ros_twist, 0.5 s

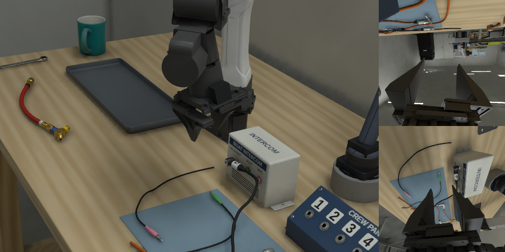R 261 -148 133, -19 12 -97, -98 7 20, 45. L 271 318 126, 93 -17 -32, 26 94 24, 75. Camera 877 617 639, -54 -71 -45, -81 59 4

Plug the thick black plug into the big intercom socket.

right_twist: {linear: {x: 0.011, y: -0.004, z: 0.010}, angular: {x: -0.03, y: -0.03, z: 0.00}}
right_gripper: {position: 0.045}
left_twist: {linear: {x: 0.000, y: 0.000, z: 0.000}, angular: {x: 0.00, y: 0.00, z: 0.00}}
left_gripper: {position: 0.075}
